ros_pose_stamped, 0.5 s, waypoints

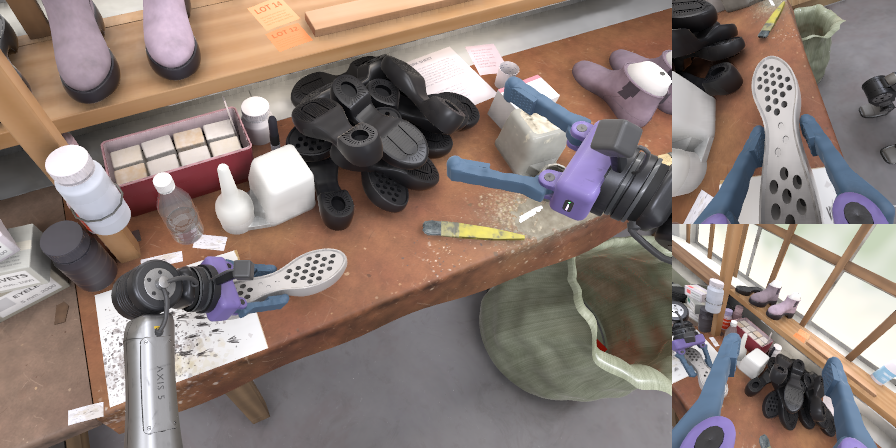R 529 -128 417, 87 46 -17, 48 -85 20, 100. L 599 118 72, 2 -76 -66, -100 -2 0, 40. Camera 294 156 766, 46 -23 -86, -39 -92 3
right_pose: {position: {x: 0.5287, y: -0.1280, z: 0.4174}, orientation: {x: -0.719, y: -0.256, z: -0.640, w: 0.090}}
right_gripper: {position: 0.1000}
left_pose: {position: {x: 0.5992, y: 0.1176, z: 0.0723}, orientation: {x: 0.651, y: -0.635, z: 0.297, w: 0.290}}
left_gripper: {position: 0.0400}

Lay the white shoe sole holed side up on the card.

right_pose: {position: {x: 0.5681, y: -0.0659, z: 0.2993}, orientation: {x: -0.801, y: -0.148, z: -0.578, w: 0.059}}
left_pose: {position: {x: 0.6200, y: 0.2462, z: 0.0599}, orientation: {x: 0.665, y: -0.620, z: 0.306, w: 0.282}}
left_gripper: {position: 0.0352}
